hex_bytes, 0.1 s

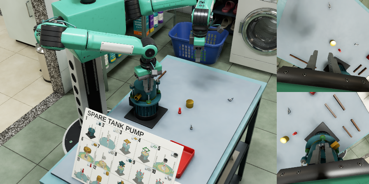R 8 907 1187, -1 100 0, -90 -1 -43, 13. L 249 864 1363, 0 100 0, -16 0 -99, 30. Base. Camera 1123, -2 61 79, 100 4 0

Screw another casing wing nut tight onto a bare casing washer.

800800800800800800B68800800800800800800BA3800800800
